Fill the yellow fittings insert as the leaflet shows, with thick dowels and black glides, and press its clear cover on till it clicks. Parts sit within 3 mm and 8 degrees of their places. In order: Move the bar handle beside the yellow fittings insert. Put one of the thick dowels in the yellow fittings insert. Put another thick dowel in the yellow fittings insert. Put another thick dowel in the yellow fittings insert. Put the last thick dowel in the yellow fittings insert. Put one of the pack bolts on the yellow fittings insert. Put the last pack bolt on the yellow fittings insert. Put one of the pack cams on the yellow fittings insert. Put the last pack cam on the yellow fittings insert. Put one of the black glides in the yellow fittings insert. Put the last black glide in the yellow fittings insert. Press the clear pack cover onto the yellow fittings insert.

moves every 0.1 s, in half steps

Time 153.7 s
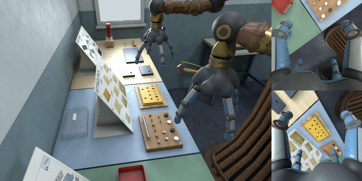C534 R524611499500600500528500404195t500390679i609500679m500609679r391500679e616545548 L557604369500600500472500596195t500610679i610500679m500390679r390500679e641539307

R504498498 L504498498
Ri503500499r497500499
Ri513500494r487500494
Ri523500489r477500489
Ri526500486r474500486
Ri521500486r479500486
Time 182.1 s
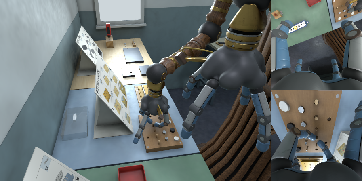C534 R517658412500600500420499560011t500485663i644500659m500516663r357500660e591569483 L549577336500600500448500585195t500610679i610500679m500390679r390500679e634533283

Rt500505500m500495500
Rt500505500m500495500r497500497
Rt500505500m500495500
Rt500501499i501500499m500498498r497500497
Rt500502496i498500502m500495495r500500499
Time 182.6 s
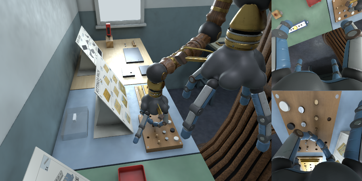C534 R517658412499600500420499560002t500490664i644500659m500512665r358500661e591569483 L549577337500600500448500585195t500610679i610500679m500390679r390500679e634533283

Ri495500504r503500502
Rt500504497i494500505m500494496r503500503
R502498504i495500504r501500501
hold
Ri499500500r501500501
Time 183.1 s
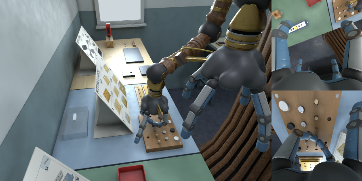C534 R517658412500600500420499560002t500490663i635500667m500511663r363500666e591569483 L549577337500600500448500585195t500610679i610500679m500390679r390500679e634533283

R502494504
R502484504
R503472503
R503462503
R501458517500502500500
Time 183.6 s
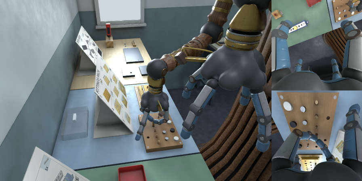C534 R517653412499600500420499560002t500490663i629500671m500512664r364500666e594569482 L549577337500600500448500585195t500610679i610500679m500390679r390500679e634533283

R500458542500508500500
R501466565500512500500e583506440
R505480583500514500500
R508494593502516499500
R501500603504518500500
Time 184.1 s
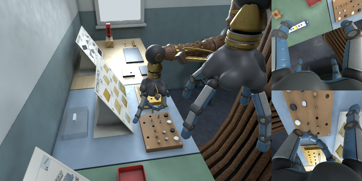C534 R517645429500600498427501568002t500490663i629500671m500511664r364500666e615570467 L549577336500600501447500585195t500610679i610500679m500390679r390500679e634533283

R502504609504516500500
R503504611502516499500
R500502610502518499500
R499502608503518501500
R503502607503516501500
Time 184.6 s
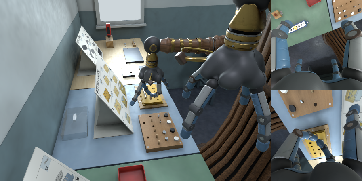C534 R516646459500600499439501579002t500490663i629500671m500511664r364500666e621569462 L549577337500600500448500585195t500610679i610500679m500390679r390500679e633533283

R503502602502516499500
R500502595502516499500
R499504584502514499500
R500508572500512500500
R502514556500508500500
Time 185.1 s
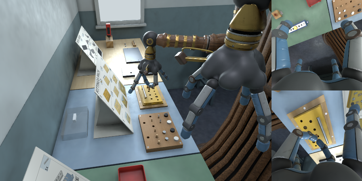C534 R516648483500600499450501587002t500490663i629500671m500511664r364500666e619570465 L549577337500600500448500585195t500610679i610500679m500390679r390500679e634533283

R503518540502506499500
R502518523
R502516508
R501508502
hold
